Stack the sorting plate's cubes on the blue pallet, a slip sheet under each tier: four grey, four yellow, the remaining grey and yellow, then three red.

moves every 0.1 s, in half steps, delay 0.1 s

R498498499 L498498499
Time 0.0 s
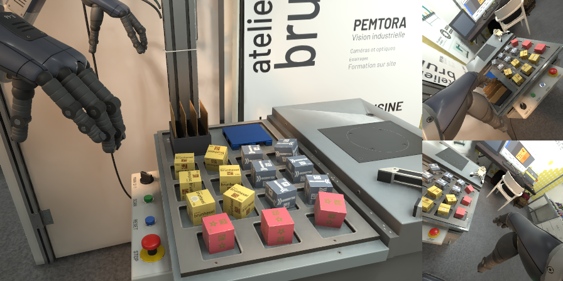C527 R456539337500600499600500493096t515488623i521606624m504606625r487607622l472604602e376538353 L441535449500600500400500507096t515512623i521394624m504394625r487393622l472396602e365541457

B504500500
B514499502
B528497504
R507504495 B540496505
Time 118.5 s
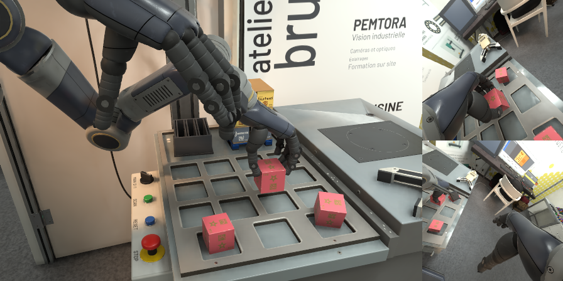C527 R487528322500600499600500496096t515488623i521606624m504606625r487607622l472604602e414528351 L525579387500600500401500486042t516482624i521425626m504425625r488425622l473428609e441570416

L486456597t499482496i500511498r500503499e486482538
L486456597i500510498m500505498e487482537
L485458598502498501500t499483497m500505499e489480538
L486458599r500502500e489476538
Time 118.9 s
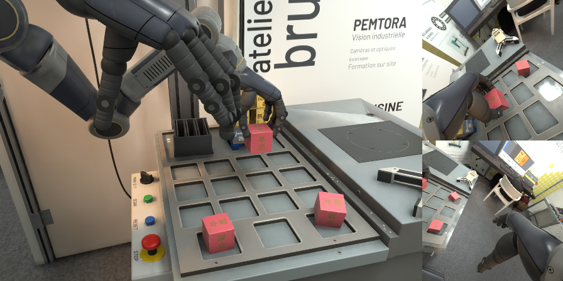C527 R487528322500600499600500496096t515488623i521606624m504606625r487607622l472604602e414528351 L522570409500600499401500485042t516482624i521425625m504425625r487425621l473428609e438566425

L486456599500498500500t500481496e491472539
L485456598
L485456598
L486456597
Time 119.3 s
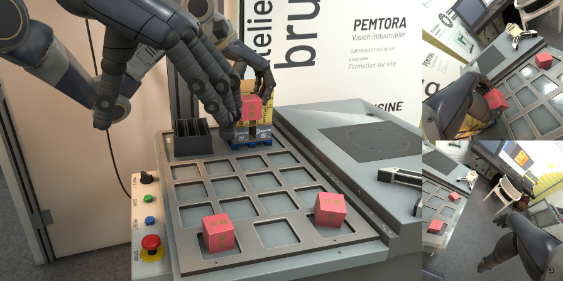C527 R487528322500600499600500496096t515488623i521606624m504606625r487607622l472604602e414528351 L520561432500600499401499484042t515482624i521425625m504425625r487425622l473428609e436560433

L486456597501498498500
L485458598
L485458598e493452538
L485460598
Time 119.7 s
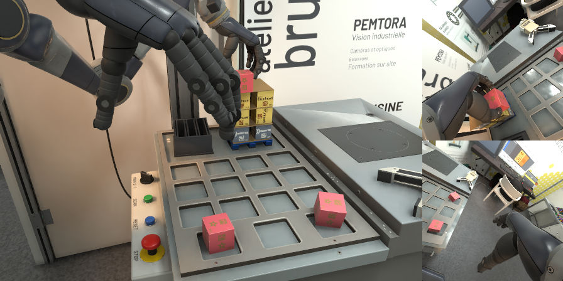C527 R487528322500600499600500496096t515488623i521606624m504606625r487607622l472604602e414528351 L517552454500600499401500483042t515482624i521425625m504425625r487425622l473428609e435552440

L486468597
L488496582
L488522563
L494534534
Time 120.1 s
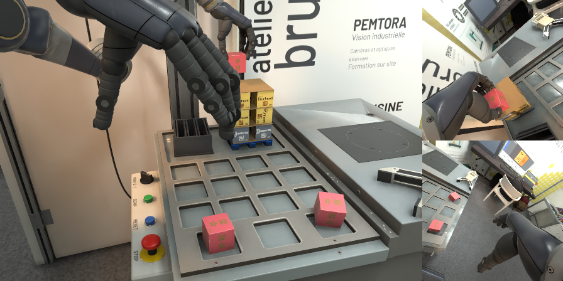C527 R487528322500600499600500496096t515488623i521606624m504606625r487607622l472604602e414528351 L514547475500600499401500483042t515482624i521425625m504425625r487425622l473428609e434543447

L497534510
L497520498502498501500
Lt500482496r501503499
L499498497
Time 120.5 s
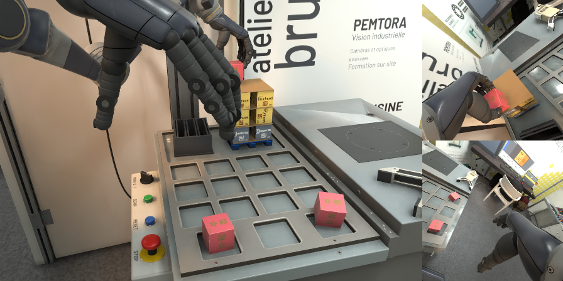C527 R487528322500600499600500496096t515488623i521606624m504606625r487607622l472604602e414528351 L514553480500600500402500482042t515482624i521425625m504425625r487425622l473428609e433545446

hold
L498500499t500486498i499508499m500504499r500502500
L497508498499498497500t500495500i500503500m500501500r500501500
L498514496499494497500t500501500i500499500m500499500r500499500l500499500
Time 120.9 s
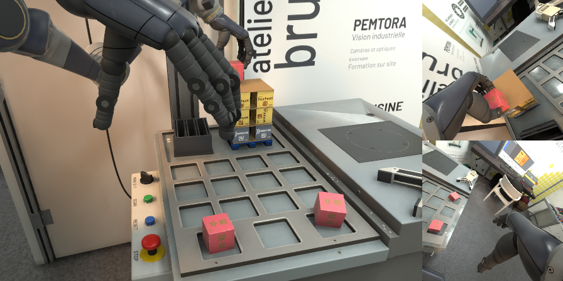C527 R487528322500600499600500496096t515488623i521606624m504606625r487607622l472604602e414528351 L514554480500600500402500482042t515482624i521425625m504425625r488425621l473428609e433545446

L498510496t500502500i500498500m500498500r500498500l500497500
L498504499500498500500t500502500i500497500m500496500r500496500l500496500
Lt500503500i500496500m500496500r500495500l500495500
L497494498t500504500i500495500m500496500r500495500l501492500
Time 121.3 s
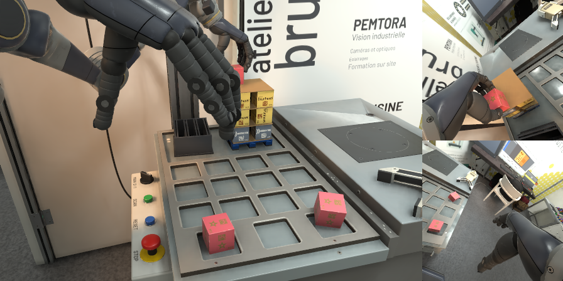C527 R487528322500600499600500496096t515488623i521606624m504606625r487607622l472604602e414528351 L514556480501600499402501479048t515485625i521422626m504422626r488422622l473426609e432547445

L498472496i500497500l500493500
L497452489t500503500i500497500m500497500r500497500l500493500
L493460454l500495500e498494503
L488482416l500497500
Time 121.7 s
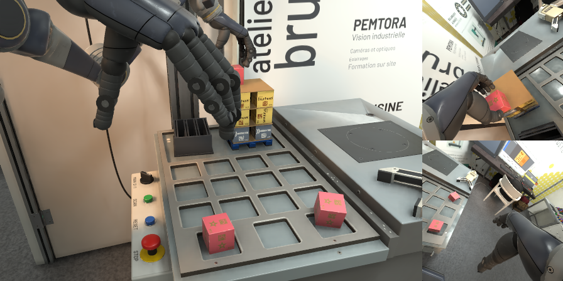C527 R487528322500600499600500496096t515488623i521606624m504606625r487607622l472604602e414528351 L514551479501600499402501479056t515489625i521418626m504418626r488417622l473417609e433545446

L486508400
L487528398500498500500
L488538397
L487538398e487548464
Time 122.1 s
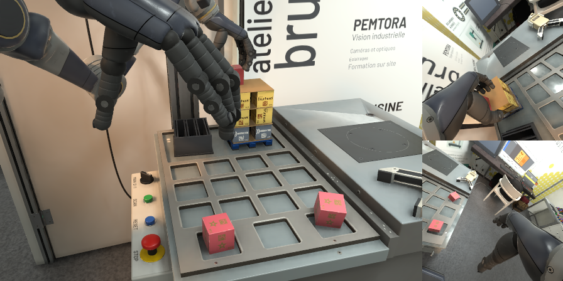C527 R487528322500600499600500496096t515488623i521606624m504606625r487607622l472604602e414528351 L511552459501600500402501478058t515490625i521417626m504417626r488416622l473414609e431554441

L488538399499498502500e487544464
L487538398e492542460
L487538398e492542455
L488538399500498500500e492540455
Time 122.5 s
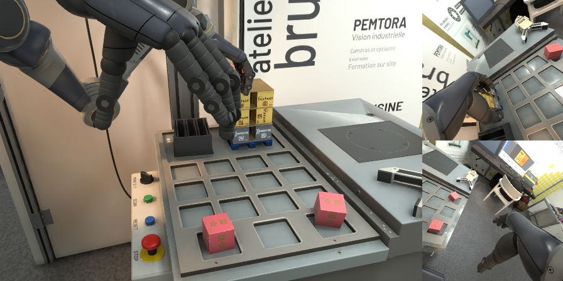C527 R487528322500600499600500496096t515488623i521606624m504606625r487607622l472604602e414528351 L509561437501600500403501477058t515490625i521417626m504417626r488416622l473414609e428564432

L488538399
L487538398500498500500
L487538398
L486538400499498502500
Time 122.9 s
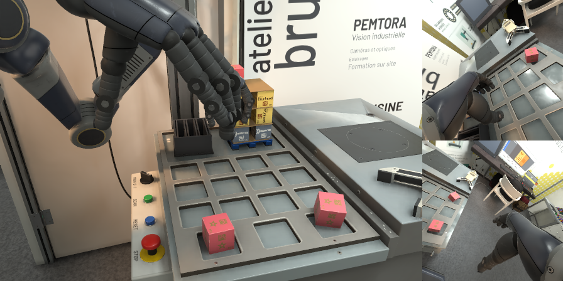C527 R487528322500600499600500496096t515488623i521606624m504606625r487607622l472604602e414528351 L506570414501600500403501475058t515490625i521417626m504417626r488416622l473414609e426573421

L487538401e493520458
L488538399500498500500e492518463
L487538398
L486538400
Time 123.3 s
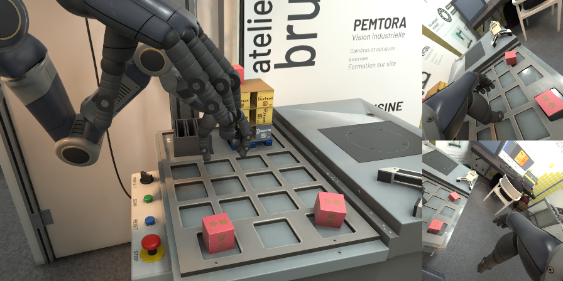C527 R487528322500600499600500496096t515488623i521606624m504606625r487607622l472604602e414528351 L503579392501600500404500474058t515490625i521417626m504417626r488416622l473414609e424578411

L488538404500500500500
L489538409
L490532428e508502486
L491524453
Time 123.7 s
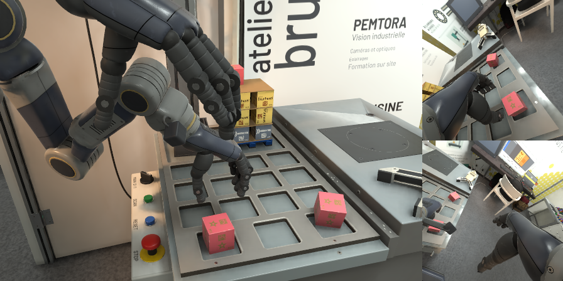C527 R487528322500600499600500496096t515488623i521606624m504606625r487607622l472604602e414528351 L501588371501600500404501473058t515490625i521417626m504417626r488416622l473414609e424581403

L496514476
hold
L498498499500500500500
hold
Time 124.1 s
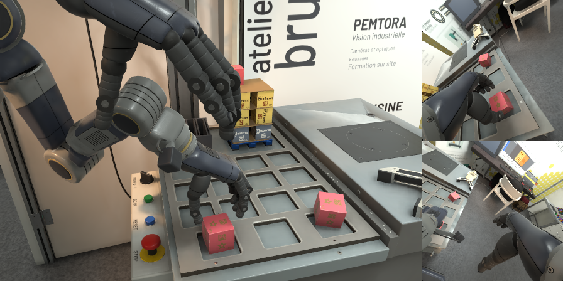C527 R487528322500600499600500496096t515488623i521606624m504606625r487607622l472604602e414528351 L500591365500600500404500473058t515490625i521417626m504417626r488416622l473414609e424581402

L498500499
L498516499500498500500
L499534497r500502500l500502500
L498536499t500494500i500503500m500502500
L498528499t500497500m500504500r500503500l500502500
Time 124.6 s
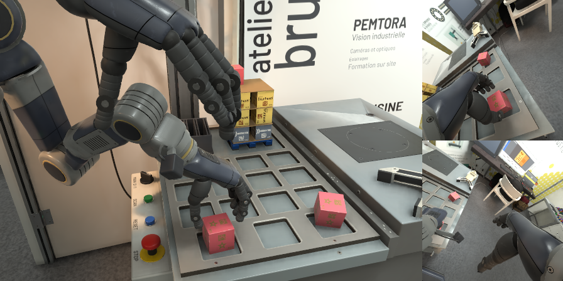C527 R487528322500600499600500496096t515488623i521606624m504606625r487607622l472604602e414528351 L500595365500600500404500472058t515490625i521417626m504417626r488416622l473415609e421582400

L498518499t500490500i500510500m500507500r500505500l500509500
L498508499t500495499i500503499m500502499r500506500l500506500
Lt500499500i500502500m500503500r500503500l500501500
L498496499t500498500i500503500m500502500r500507500l500504500
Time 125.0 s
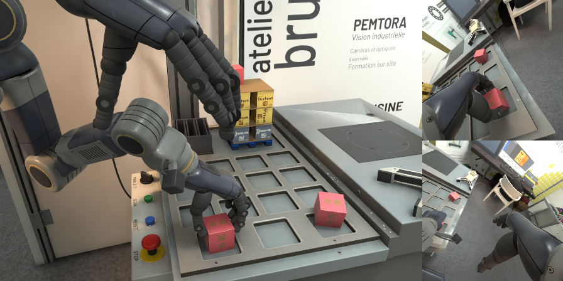C527 R487528322500600499600500496096t515488623i521606624m504606625r487607622l472604602e414528351 L500600365500600500404500472046t515483625i521423625m504422625r488422622l473422610e416584397

L498484499t500489499i500508500m500504500r500501500
L500468504t501481496i500511498m500505498r500502500
L504456521t501479495r500503499
L510450541t501479496i499512498m500507499l500502500
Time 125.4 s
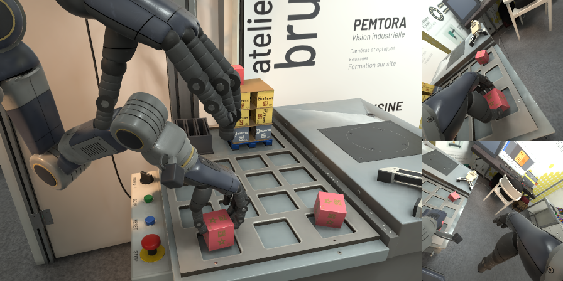C527 R487528322500600499600500496096t515488623i521606624m504606625r487607622l472604602e414528351 L500596365500600500404500472043t515482624i521424626m504424625r488424622l473426610e419583399

L515448563e530484539
L517450580i500513498l500502500e524482545
L520452587500502500500e520480545
L520454590
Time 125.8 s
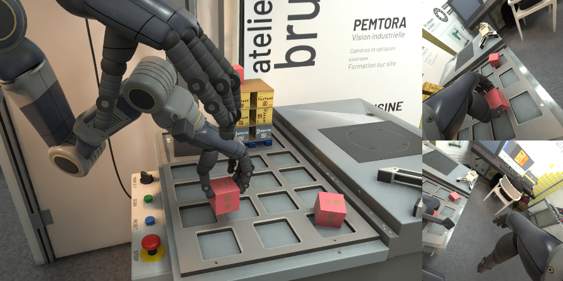C527 R487528322500600499600500496096t515488623i521606624m504606625r487607622l472604602e414528351 L504585379500600500404500472042t516482624i521425625m504425625r488425621l472428610e425580407

L520454590502502501500t500481496i500511498m500505499r500502500
L522454588502504501500t500482496
L522452588t500483497i499510499
L520452590500502500500
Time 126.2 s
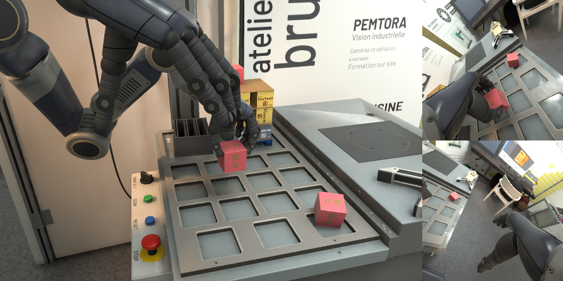C527 R487528322500600499600500496096t515488623i521606624m504606625r487607622l472604602e414528351 L509575399500600500403500475042t515482624i521425626m504425625r488425622l472428610e430574417

L520454590t500484497i500510498e514462550
L520454590501502498500e512460549
L520454587t500485497i500509498m500504499e514460543
L520454587501502498500
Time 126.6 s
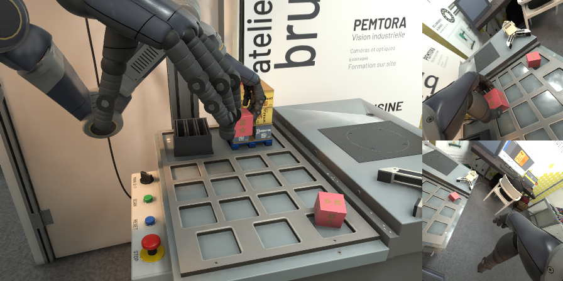C527 R487528322500600499600500496096t515488623i521606624m504606625r487607622l472604602e414528351 L514565419500600500403500476042t515482624i521425626m504425626r487425622l472428610e433566427

L520454590501502498500t500484497
L520454590500502500500t500482497i500510499m501505499
L520452587500504500500t500481496i500510498
L520452587r500503499
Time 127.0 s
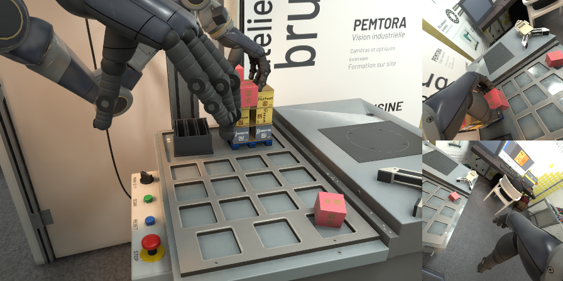C527 R487528322500600499600500496096t515488623i521606624m504606625r487607622l472604602e414528351 L519555440499600500402499478042t515482624i521425626m504425625r487425622l472428610e437556436

L522454588501502498500t500482496e514442534
L522454588501502498500
L519454589501502498500
L520458587
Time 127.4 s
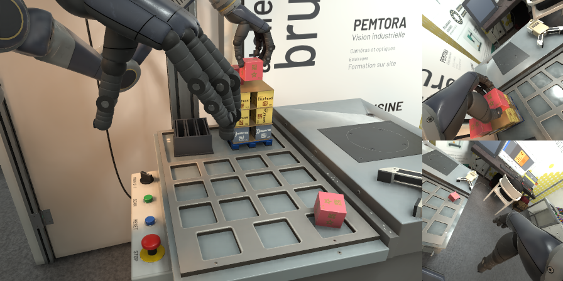C527 R487528322500600499600500496096t515488623i521606624m504606625r487607622l472604602e414528351 L524545460500600500402500481042t515482624i521425625m504425625r487425621l472428610e441543443

L520480587501502498500
L520508582t500481496i499511498
L512538557
L504558528
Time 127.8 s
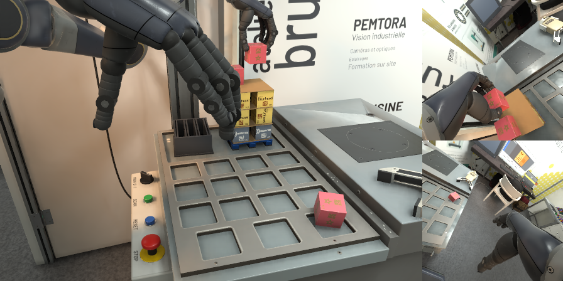C527 R487528322500600499600500496096t515488623i521606624m504606625r487607622l472604602e414528351 L529541479500600499402500482042t515482624i521425625m504425625r487425621l472429610e446530446

L501556510
L499538502
L498518496
L498504496
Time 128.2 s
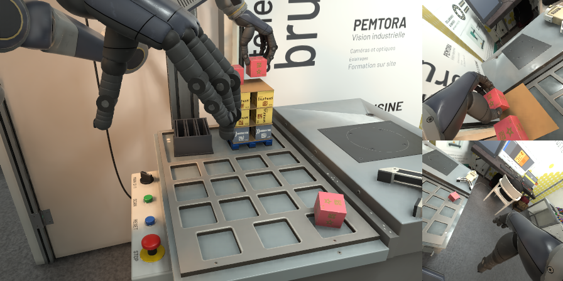C527 R487528322500600499600500496096t515488623i521606624m504606625r487607622l472604602e414528351 L531552484500600499402500482042t515482624i520425625m504425625r487425621l472429610e445535445

hold
hold
L497508498497500501500t500490498i500505499m500503499r500501500
L497516498t500499500i500501500m500501500r500501500
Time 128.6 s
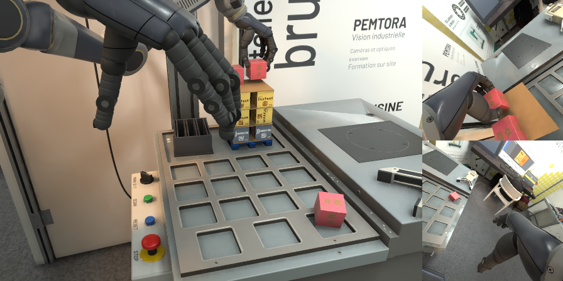C527 R487528322500600499600500496096t515488623i521606624m504606625r487607622l472604602e414528351 L530554484500600500402500482042t515482624i520425625m504425625r487425621l472428610e445535445

L499512497t500501500i500498500m500498500r500498500l500498500
L499504497t500502500i500497500m500497500r500497500l500497500
Lt500503500i500496500m500496500r500496500l500495500
L498494496t500504500i500496500m500496500r500496500l500491500
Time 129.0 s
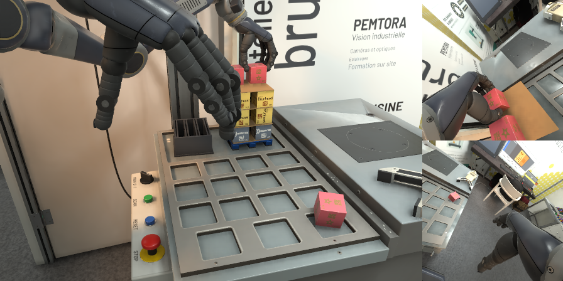C527 R487528322500600499600500496096t515488623i521606624m504606625r487607622l472604602e414528351 L531556483500600498402500482048t515485624i521422625m504422625r487423621l472426610e445536444

L498474496t500503500i500498500l500492500
L499458486t500503500i500497500m500497500r500496500l500492500e502478508
L508472451m500497500
L515502418502502501500r500497500
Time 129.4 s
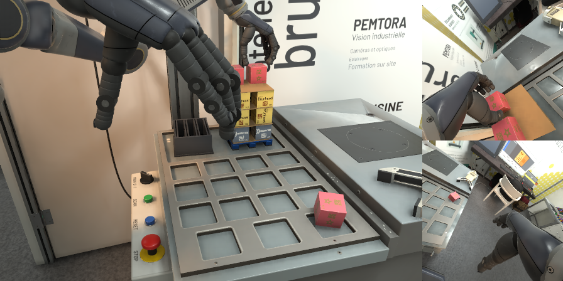C527 R487528322500600499600500496096t515488623i521606624m504606625r487607622l472604602e414528351 L531551481500600499402500482055t515489624i521418625m504418625r487418621l472415610e445534445

L520522405504506500500
L521530403504508500500
L519534404506508501500
L519534404508510502500
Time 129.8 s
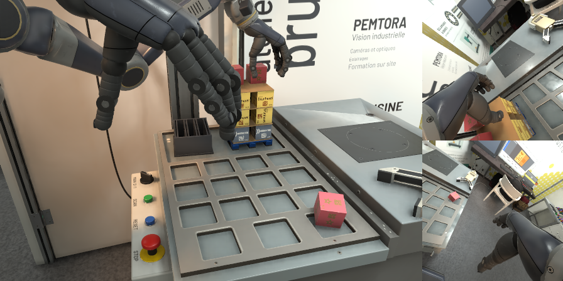C527 R487528322500600499600500496096t515488623i521606624m504606625r487607622l472604602e414528351 L536556460500600502401500486057t515489624i521417625m504416625r487416621l472414610e446543441

L519534404509512501500e506530475
L520534405507512500500e507526476
L520534405506512501500e512524472
L519534404508512502500e515520472
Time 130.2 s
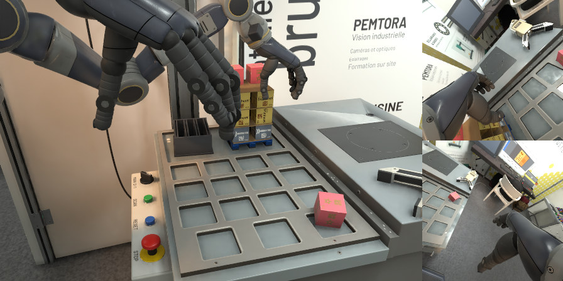C527 R487528322500600499600500496096t515488623i521606624m504606625r487607622l472604602e414528351 L540564440499600508400500495057t515489624i521417625m504416625r487416621l472414610e447551435

L520534402509510501500e516518470
L520532405509510501500
L519534404509512501500
L519534404507512500500
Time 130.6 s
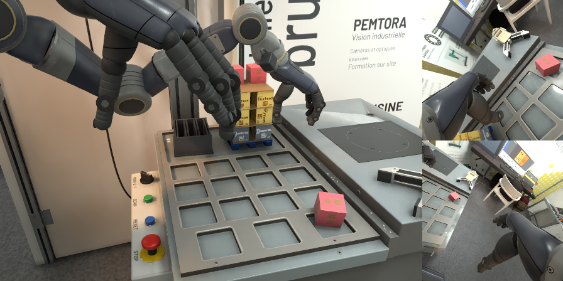C527 R487528322500600499600500496096t515488623i521606624m504606625r487607622l472604602e414528351 L545572419499599515400498503057t515489624i521417625m504416625r487416621l472414610e451555428

L520534405507512500500
L519534406509510501500
L519534404509510501500e530498467
L518534405506510501500e531494465
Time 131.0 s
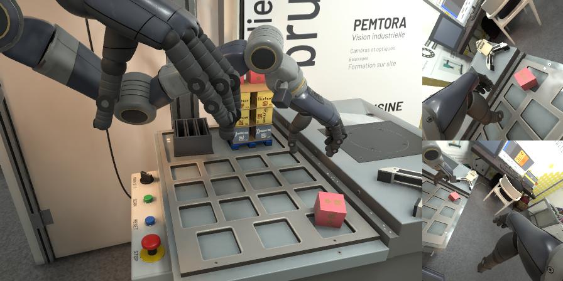C527 R487528322500600499600500496096t515488623i521606624m504606625r487607622l472604602e414528351 L550581398500598522401497512057t515489624i521417625m504416625r487416621l472414610e456557420

L517532410504506500500e529496459
L518532417503504499500e526498457
L513528436e519498465
L508522456e512498477
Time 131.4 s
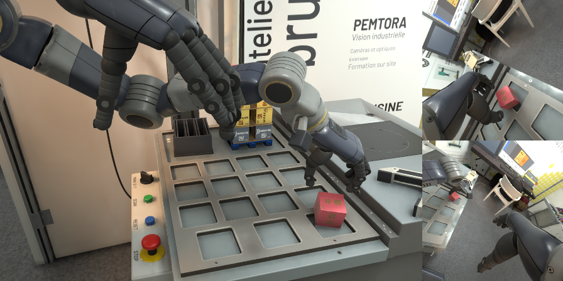C527 R487528322500600499600500496096t515488623i521606624m504606625r487607622l472604602e414528351 L554588379500597525401496516057t515489624i521417625m504416625r487416621l472414610e463556411

L502512478
hold
hold
hold
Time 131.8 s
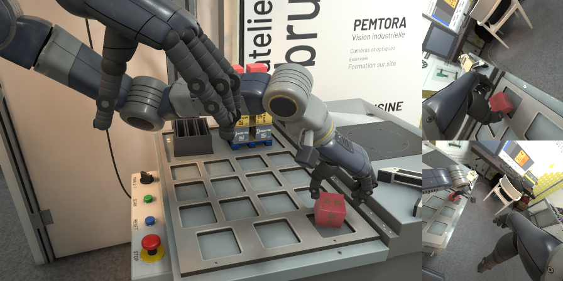C527 R487528322500600499600500496096t515488623i521606624m504606625r487607622l472604602e414528351 L555591375500597525401496516057t515489624i521417625m504416625r487416621l472414610e464556408

hold
L501514503500500507500
L501528505501498514500
L499530506500498512500
L499526506t500495500i500504500m500504500r500504500l500503500
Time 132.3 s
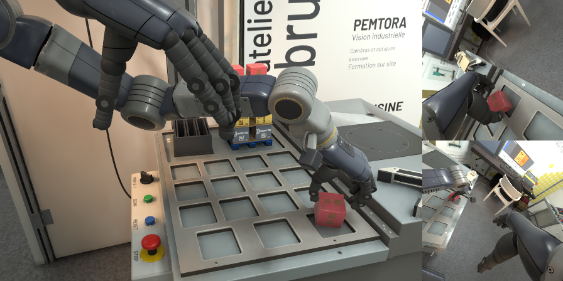C527 R487528322500600499600500496096t515488623i521606624m504606625r487607622l472604602e414528351 L555594376495597525402491516057t515489624i521417625m504416625r487416621l472414610e465555407

L498516503i500510500m500511500r500511500l500510500
L497506501t500495500i500505500m500505500r500506500
Lt500496500i500505500m500505500r500505500l500502499
Lt500497500i500502500m500501500r500506500l500504499
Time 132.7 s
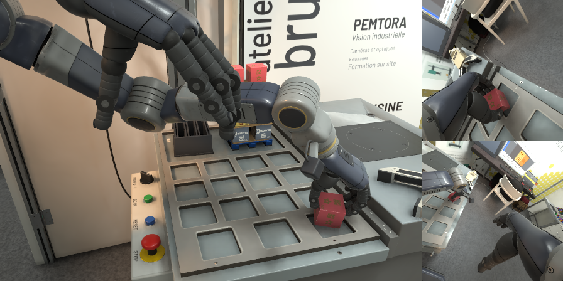C527 R487528322500600499600500496096t515488623i521606624m504606625r487607622l472604602e414528351 L555598377493597524402489515046t515485624i521424625m504424626r487424622l472423610e465556406

Lt500490499i500506499m500504499
L498496499t501482497i500509499m500505499r500502500l500504500
L498484499t501479496i500510498r501503499
L497468501t500478496i500511498m500506499l500502500
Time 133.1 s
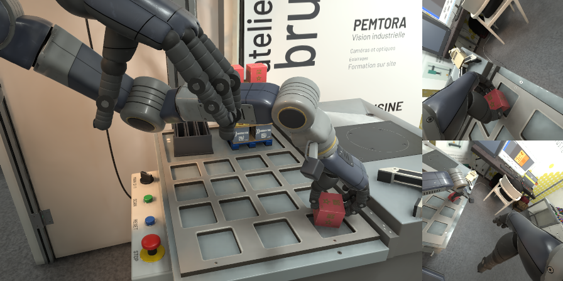C527 R487528322500600499600500496096t515488623i521606624m504606625r487607622l472604602e414528351 L555598377493597524402489515043t516484624i521426625m504425625r487426622l472427609e465556406

L494448506i500512498m500507498l500503500
L491434515
L482430538498496499500t500480496r500503500
L472432558497492498500
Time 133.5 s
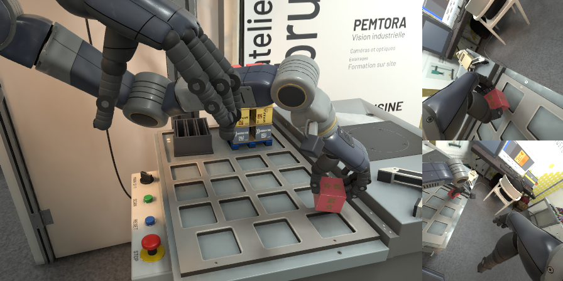C527 R487528322500600499600500496096t515488623i521606624m504606625r487607622l472604602e414528351 L554588379493597524402489515042t516483624i521426625m504426625r488426622l472430609e466553408

L466442575495490497500t499481496i500511498m500506499e474498550
L461454584492490498500t499482497i500510498r500503499
L460460588492490498500
L460462588492488498500t500483497
